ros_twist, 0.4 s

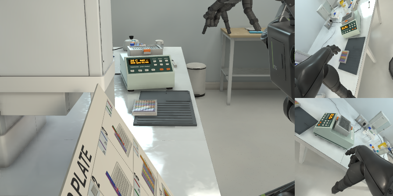R 292 -338 1071, 0 0 -100, 100 0 0, 72, tips 15 -12 123, 15 105 124, 6 43 74, -10 40 66, -21 39 60. L 332 270 1159, 1 -1 -100, -67 74 -2, 96, tips 15 30 113, 21 -123 112, 4 -123 114, -12 -124 110, -29 -120 89. Base. Camera 538 1297 1280, 5 -95 -31, -100 -4 -1

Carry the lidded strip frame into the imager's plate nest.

right_twist: {linear: {x: 0.000, y: 0.000, z: 0.000}, angular: {x: 0.00, y: 0.00, z: 0.00}}
right_gripper: {position: 0.072}
right_thumb: {thumb_x: 0.000, thumb_y: 0.000, thumb_z: 0.000}
right_index: {index_x: 0.000, index_y: 0.000, index_z: 0.000}
right_middle: {middle_x: 0.000, middle_y: 0.000, middle_z: 0.000}
right_ring: {ring_x: 0.000, ring_y: 0.000, ring_z: 0.000}
right_little: {little_x: 0.000, little_y: 0.000, little_z: 0.000}
left_twist: {linear: {x: -0.004, y: 0.002, z: 0.005}, angular: {x: 0.02, y: 0.01, z: 0.04}}
left_gripper: {position: 0.096}
left_thumb: {thumb_x: 0.000, thumb_y: 0.000, thumb_z: 0.000}
left_index: {index_x: 0.000, index_y: 0.000, index_z: 0.000}
left_middle: {middle_x: 0.000, middle_y: 0.000, middle_z: 0.000}
left_ring: {ring_x: 0.000, ring_y: 0.000, ring_z: 0.000}
left_little: {little_x: 0.000, little_y: 0.000, little_z: 0.000}
cmd_vel: {linear: {x: 0.000, y: 0.000}, angular: {z: 0.000}}
